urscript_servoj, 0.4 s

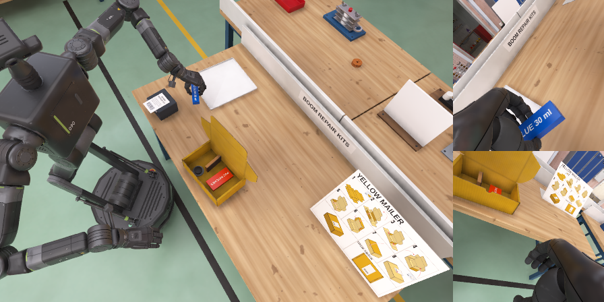R joints 14 68 -25 115 63 -53 9, 414 -311 938, 0 3 -100, 90 43 2, 54, tips 15 13 124, 21 81 125, 4 82 126, -13 82 122, -27 84 109. L joints 83 86 -108 123 35 -54 76, 384 401 936, 1 1 -100, -96 -28 -1, 29, tips 15 -22 124, 21 -67 125, 4 -66 125, -13 -64 122, -27 -63 109. Torso joints 375. Base. Camera 743 -449 2060, -10 45 -89, 97 25 1
servoj([0.2516, 1.1877, -0.4353, 2.0097, 1.1025, -0.9232, 0.1529]) # right
rq_move(112) # right
set_thumb([0.015, 0.013, 0.124]) # right
set_index([0.021, 0.081, 0.125]) # right
set_middle([0.004, 0.082, 0.126]) # right
set_ring([-0.013, 0.082, 0.122]) # right
set_little([-0.027, 0.084, 0.109]) # right
servoj([1.4424, 1.5006, -1.8911, 2.1473, 0.6171, -0.9346, 1.3268]) # left
rq_move(177) # left
set_thumb([0.015, -0.022, 0.124]) # left
set_index([0.021, -0.067, 0.125]) # left
set_middle([0.004, -0.066, 0.125]) # left
set_ring([-0.013, -0.064, 0.122]) # left
set_little([-0.027, -0.063, 0.109]) # left
set_torso([0.375])
set_base([0.000, 0.000, 0.0000])

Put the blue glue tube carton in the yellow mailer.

servoj([0.2503, 1.1859, -0.4365, 2.0074, 1.1007, -0.9212, 0.1516]) # right
rq_move(111) # right
set_middle([0.004, 0.082, 0.125]) # right
set_little([-0.027, 0.085, 0.109]) # right
servoj([1.4454, 1.4427, -2.0018, 2.4226, 0.4408, -1.0442, 1.4341]) # left
rq_move(216) # left
set_thumb([0.014, -0.034, 0.122]) # left
set_index([0.020, -0.060, 0.124]) # left
set_middle([0.004, -0.064, 0.124]) # left
set_ring([-0.013, -0.061, 0.121]) # left
set_torso([0.376])
